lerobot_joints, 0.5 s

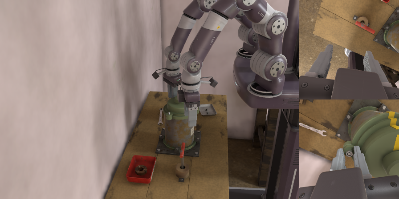R joints -21 34 28 91 0 28 164, 434 -45 968, -1 0 -100, -60 80 0, 21. L joints 24 7 29 111 0 33 -12, 349 319 1075, -1 0 -100, 20 -98 0, 66. Torso joints 817. Base. Camera 355 1351 1728, 12 -87 -48, -99 -11 -5
{"right_j1.pos": -21.0, "right_j2.pos": 34.0, "right_j3.pos": 27.8, "right_j4.pos": 91.0, "right_j5.pos": -0.1, "right_j6.pos": 27.6, "right_j7.pos": 163.8, "right_grip.pos": 23, "left_j1.pos": 24.2, "left_j2.pos": 6.8, "left_j3.pos": 28.9, "left_j4.pos": 111.2, "left_j5.pos": -0.2, "left_j6.pos": 33.3, "left_j7.pos": -12.2, "left_grip.pos": 70, "t1.pos": 817.4, "forward.pos": 0.0, "left.pos": 0.0, "turn_left.pos": 0.0}

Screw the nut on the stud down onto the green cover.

{"right_j1.pos": -21.0, "right_j2.pos": 33.8, "right_j3.pos": 28.1, "right_j4.pos": 90.8, "right_j5.pos": 0.1, "right_j6.pos": 27.4, "right_j7.pos": 108.9, "right_grip.pos": 19, "left_j1.pos": 24.2, "left_j2.pos": 6.8, "left_j3.pos": 28.9, "left_j4.pos": 111.2, "left_j5.pos": -0.2, "left_j6.pos": 33.4, "left_j7.pos": -12.2, "left_grip.pos": 70, "t1.pos": 817.4, "forward.pos": 0.1, "left.pos": -0.1, "turn_left.pos": 0.0}
